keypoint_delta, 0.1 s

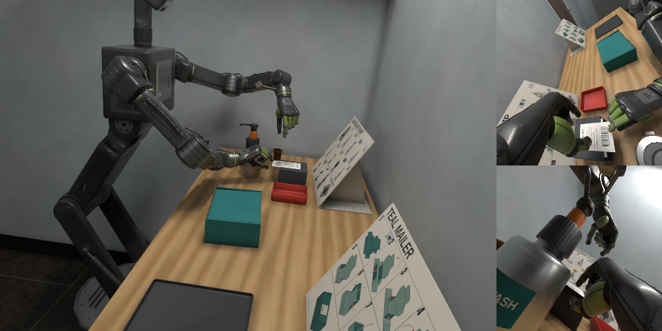R 125 514 1548, 82 53 23, 51 -85 13, 11, tips 15 28 124, 15 65 125, 6 43 74, -10 40 66, -21 39 60. L 168 386 1558, 0 100 0, -29 0 96, 26, tips 15 -18 125, 15 -75 125, 7 -43 74, -10 -40 66, -21 -39 59. Base. Camera 1394, 3 32 95, 100 -8 0

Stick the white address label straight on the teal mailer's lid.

R514501504498503499502495500t500500500i499500500m500500500l500500500 L503486497501499495498499504t500500500i500500500m500500500r500500500l500500499 B500500500
